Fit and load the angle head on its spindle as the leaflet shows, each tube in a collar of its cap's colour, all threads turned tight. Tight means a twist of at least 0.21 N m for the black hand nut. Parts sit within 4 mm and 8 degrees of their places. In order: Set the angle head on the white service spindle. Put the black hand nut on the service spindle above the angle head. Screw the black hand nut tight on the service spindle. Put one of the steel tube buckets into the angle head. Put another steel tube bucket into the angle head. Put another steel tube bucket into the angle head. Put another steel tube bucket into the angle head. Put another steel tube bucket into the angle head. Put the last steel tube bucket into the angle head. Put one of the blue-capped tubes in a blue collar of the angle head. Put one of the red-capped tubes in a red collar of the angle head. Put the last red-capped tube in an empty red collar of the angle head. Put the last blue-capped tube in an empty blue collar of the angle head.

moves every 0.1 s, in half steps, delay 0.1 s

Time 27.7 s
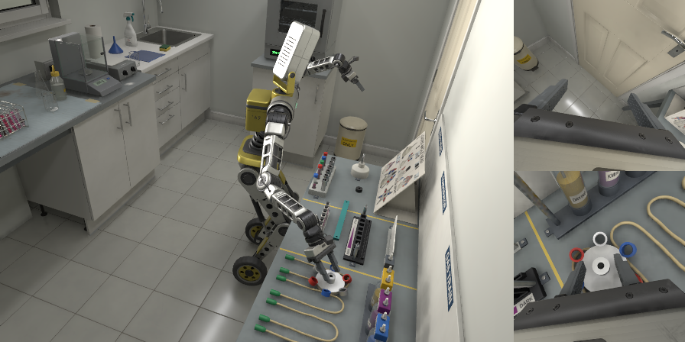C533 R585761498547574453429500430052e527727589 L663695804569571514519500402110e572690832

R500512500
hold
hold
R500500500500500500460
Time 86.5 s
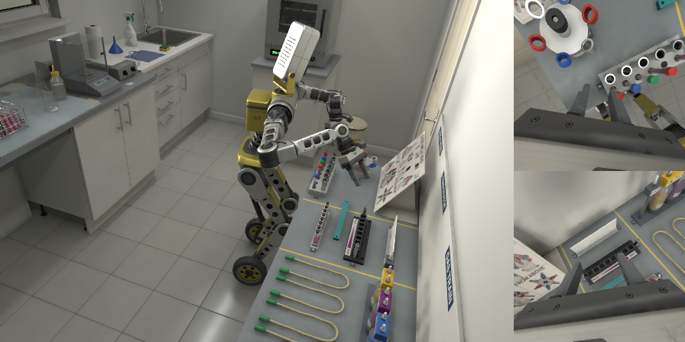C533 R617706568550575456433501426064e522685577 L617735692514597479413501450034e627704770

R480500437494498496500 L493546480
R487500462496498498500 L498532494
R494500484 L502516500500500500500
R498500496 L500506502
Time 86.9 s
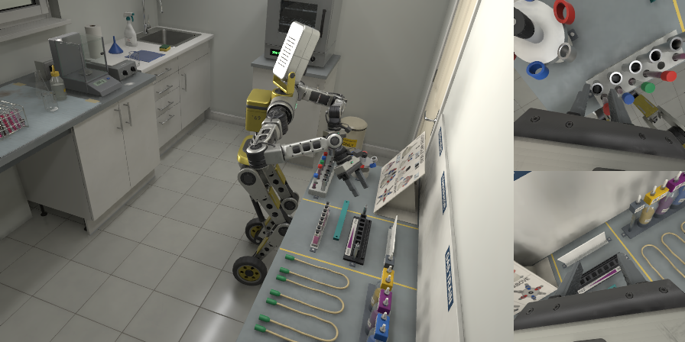C533 R612706553554571454435500424064e514687579 L615744686511597478411500454034e627707766

hold
hold
L504510500
L504520502
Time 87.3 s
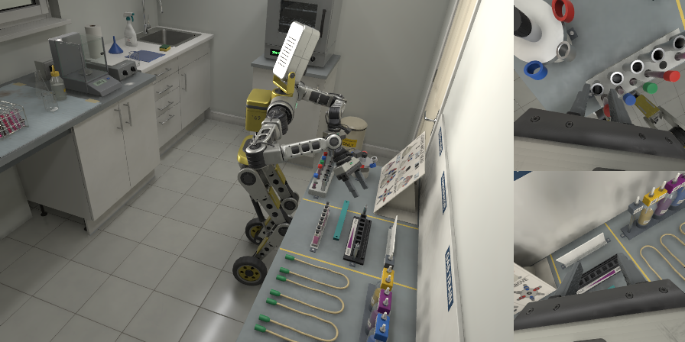C533 R612706552554571454435500424064e513687579 L615745686511597479411500454034e627707766

L504524502
L500522500
L500514500
hold
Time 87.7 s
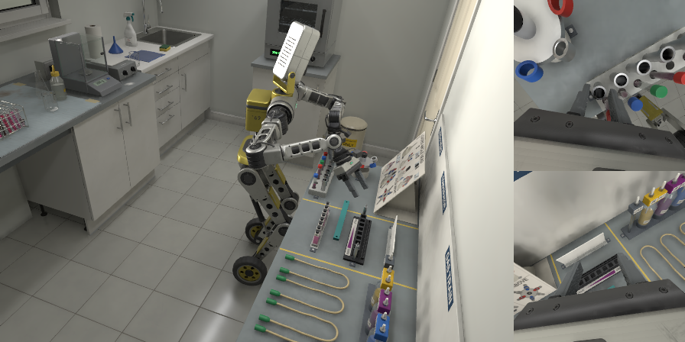C533 R612706552554571454435500424064e513687579 L615750686511597479411500454034e626710767

L500500500
L500500500498500500484
hold
hold
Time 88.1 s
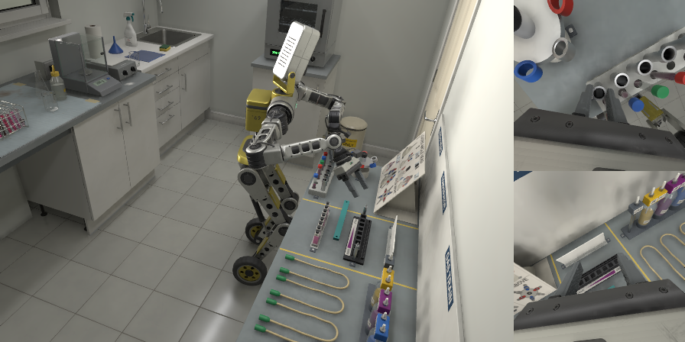C533 R612706552554571454435500424064e513687579 L615751687511597478411500454025e626710768

hold
L500498498
L500484498500500500504
L500468500
L500444502
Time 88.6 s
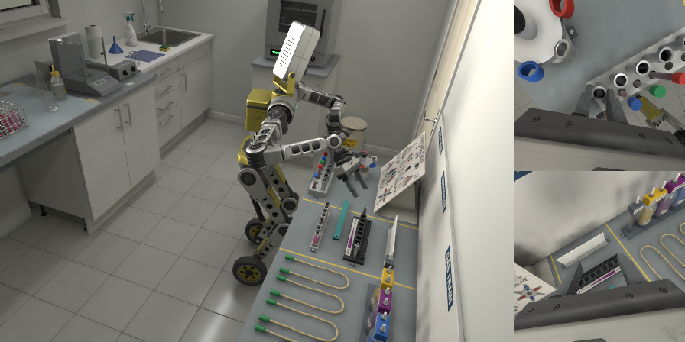C533 R612706552554571454435500424064e513687579 L615748686511597478411500454025e626709767

L502422502498500498500
L510406504492496494500
L524402507484492490500
L548408507478490487500
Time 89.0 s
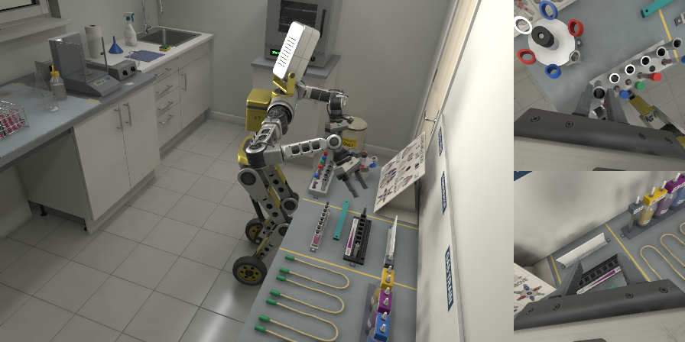C533 R612706552554571454435500424064e513687579 L617730687515595474412501452025e628702767

L568422508476488485500
L586444502474486481500
L596470497472486481500
L598500491472486481500
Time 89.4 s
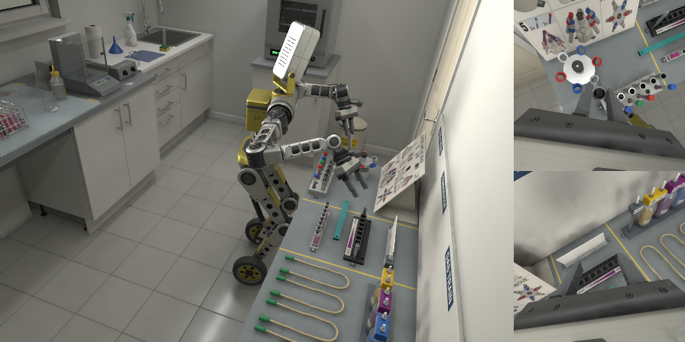C533 R612706552554571454435500424064e513687579 L633715688529586459417501444025e628696775

L596526483474488483500
L579548478480490485500
L557558475484492490500
L531550479490496494500
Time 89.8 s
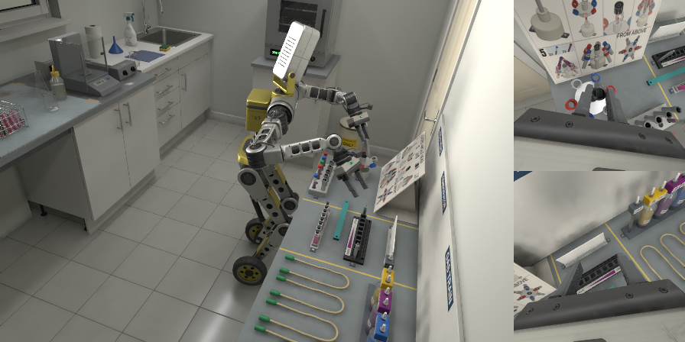C533 R612706552554571454435500424064e513687579 L652722684542574448422500437025e625704781

L514534486
L504518492
L500508496500500500500
hold
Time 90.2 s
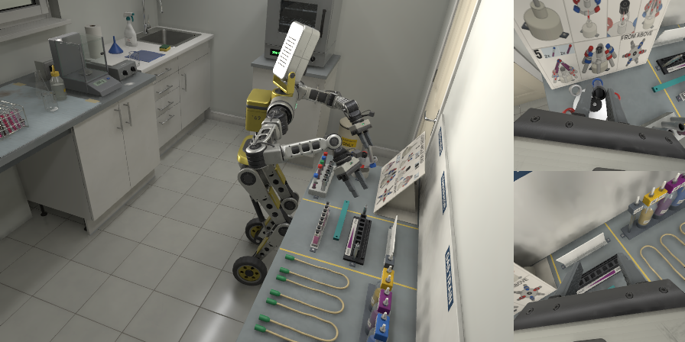C533 R612706552554571454435500424064e513687579 L655728681544572446423500436025e624709780

hold
L498502500
L500506498502500502500
L502510496
L504514494
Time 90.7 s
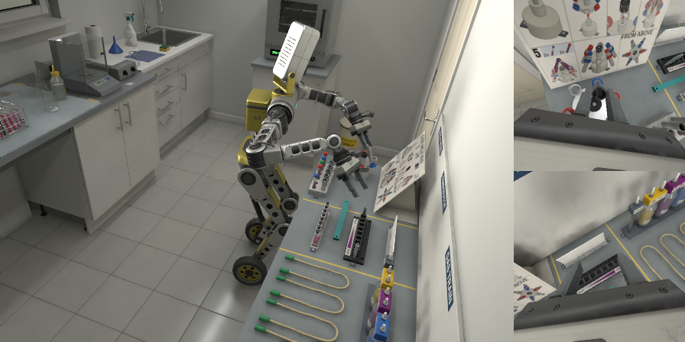C533 R612706552554571454435500424064e513687579 L655729681544573447423500436025e624709779

L508522490
L512530486
L514540482
L517546480
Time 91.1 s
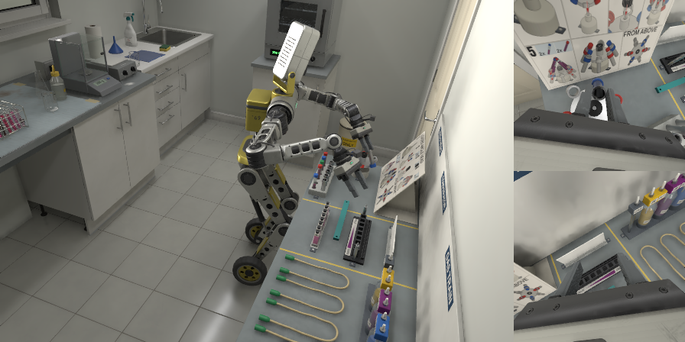C533 R612706552554571454435500424064e513687579 L657734679544573447423500436025e623711777

L517544478
L515542480
L510530486
L506518492
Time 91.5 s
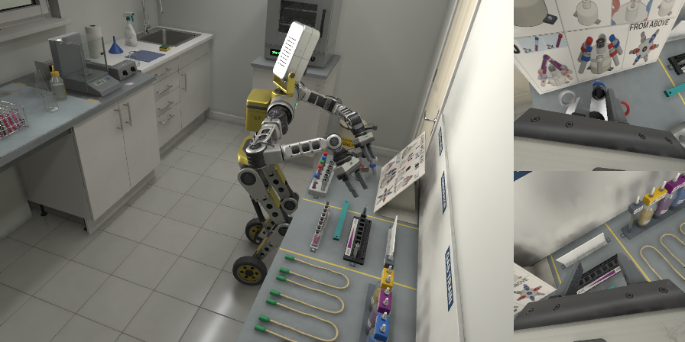C533 R612706552554571454435500424064e513687579 L661744675544573447423500436025e623716773

L502508496
hold
hold
L500500500500500500510
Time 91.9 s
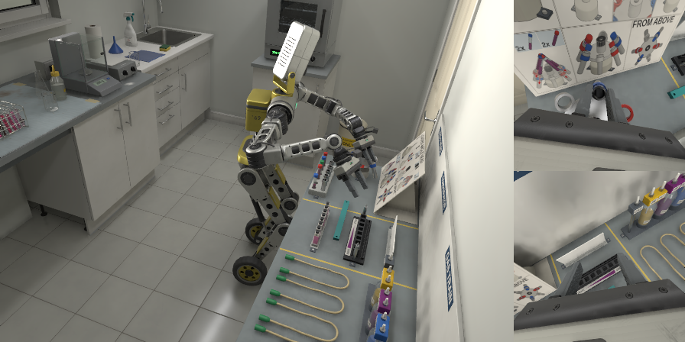C533 R612706552554571454435500424064e513687579 L662746674544573447423500436025e622717772

L500500500500500500508
hold
hold
L498498502
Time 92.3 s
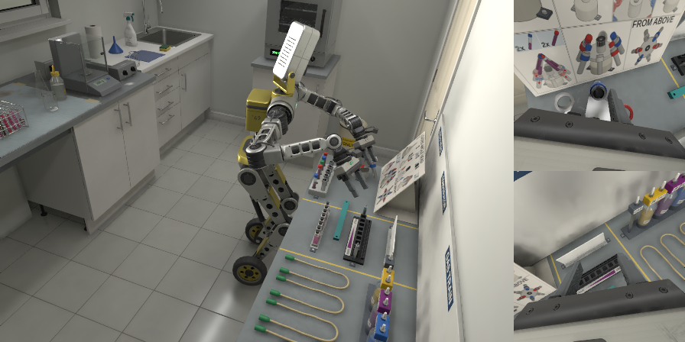C533 R612706552554571454435500424064e513687579 L662746673544573447423500436033e622717772

L494486506
L488472510500502500500
L462460503500508500500
L436454490500514500500
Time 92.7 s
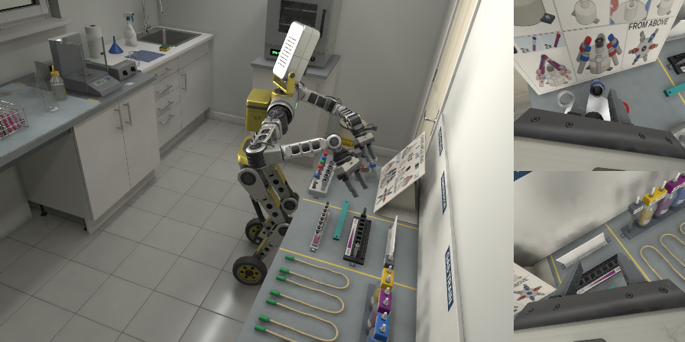C533 R612706552554571454435500424064e513687579 L659742675543573447422500437033e623716774

L415460472500520500500e508482490
L403474455500528500500
L399484447500532500500
L399490443500536500500
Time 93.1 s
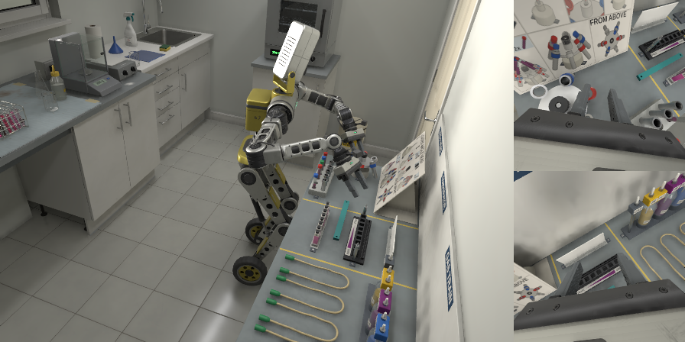C533 R612706552554571454435500424064e513687579 L640734668533573440412500452033e624713772

L399496443500536500500
L399502443500536500500
L402510441502536500500
L405518443500532502500
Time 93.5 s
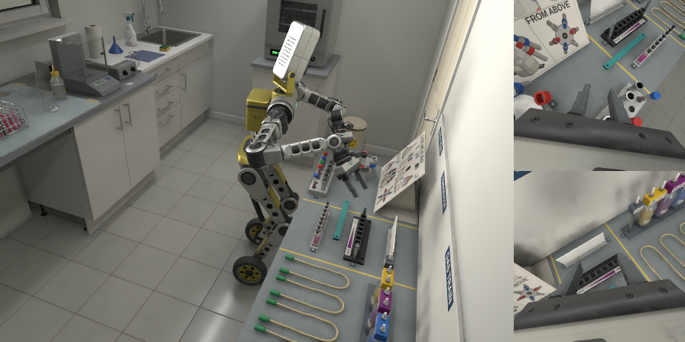C533 R612706552554571454435500424064e513687579 L617734655516573433403501477033e625713761

L417528450500526502500
L435536460500520500500
L459538475500512500500
L482532490500506500500
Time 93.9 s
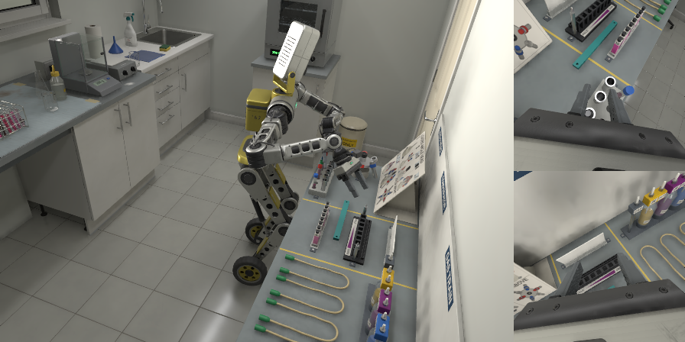C533 R612706552554571454435500424064e513687579 L600742644503573432400500496033e622718748

L494518498
hold
hold
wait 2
L502510500
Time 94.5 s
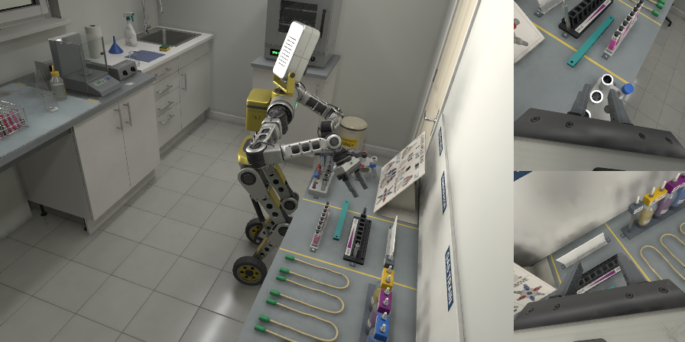C533 R612706552554571454435500424064e513687579 L599744644502573432400500497033e621719748

L502520500
L502524500
L500522500
L500514500
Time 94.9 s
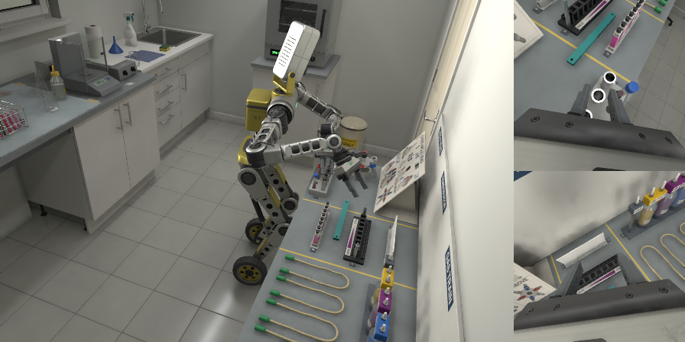C533 R612706552554571454435500424064e513687579 L600748644502573432400500497033e620721749

hold
hold
L500500500500500500485
hold
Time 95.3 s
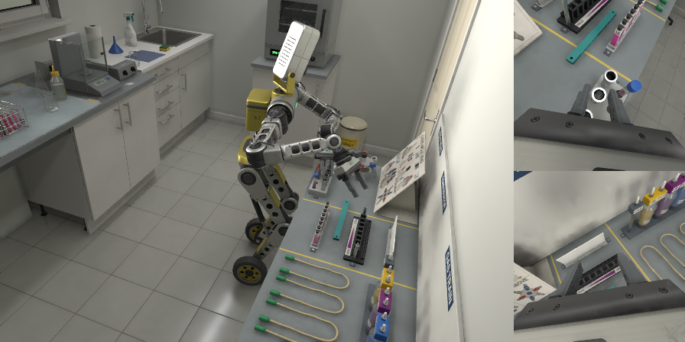C533 R612706552554571454435500424064e513687579 L600749644502573432400500497030e620722749

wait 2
L500498500
L500486500
L500470500
L498446500e516468490
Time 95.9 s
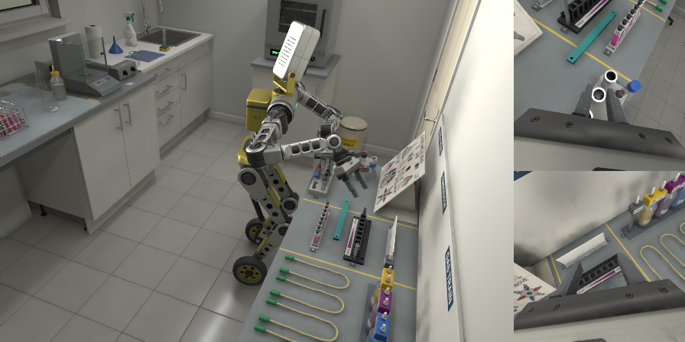C533 R612706552554571454435500424064e513687579 L600748644502573432400500497025e620721749

L500428502500504500500
L508414506504510496500
L516406512506518492500
L529412523508524488500
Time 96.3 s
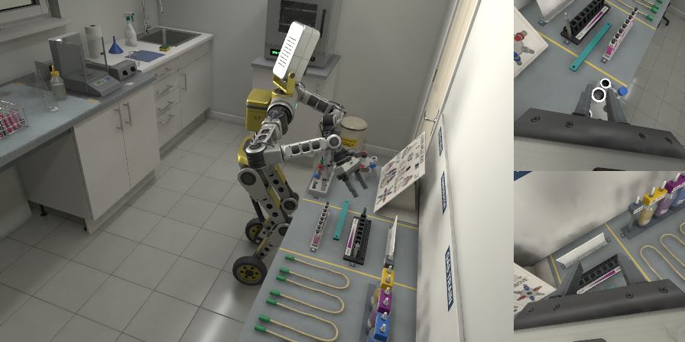C533 R612706552554571454435500424064e513687579 L601731645500574433400502503025e626708747

L543424533510528488500
L551440539510530488500
L551454543510530486500
L553468545510530486500
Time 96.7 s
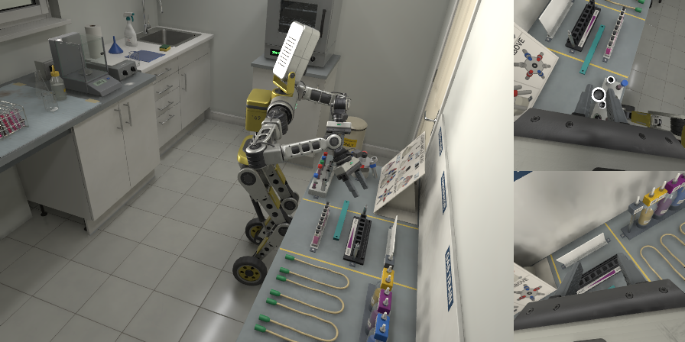C533 R612706552554571454435500424064e513687579 L609716652494579439403509522025e628698751

L555476545510530486500
L557484546510532486500
L557492546510532486500
L557500546510530486500
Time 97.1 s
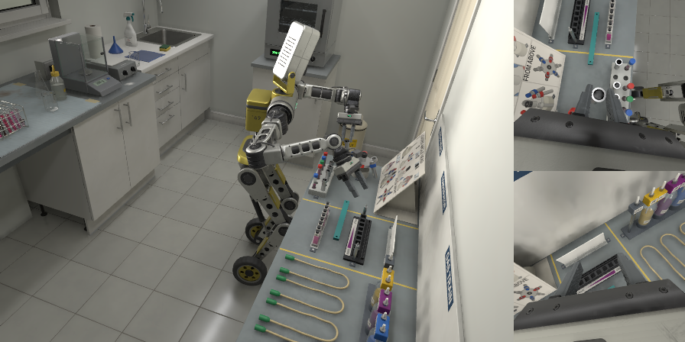C533 R612706552554571454435500424064e513687579 L621710662489584447412516545025e630693757

L559504548510530484500
L563512550510530484500
L567522552510530486500
L571536552510530486500
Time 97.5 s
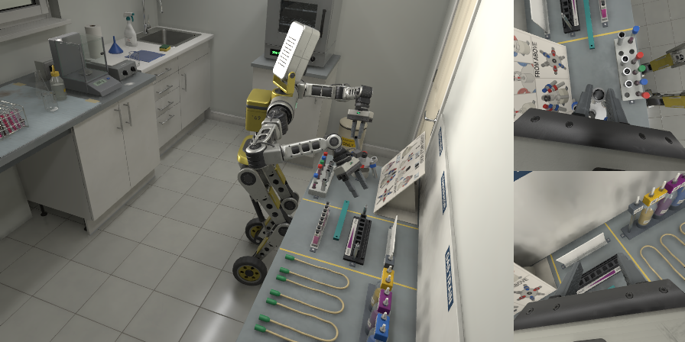C533 R612706552554571454435500424064e513687579 L634711672487589457427521565025e630691762

L571546548510528486500
L563554538508524488500
L551556527506518492500
L536544515504510494500
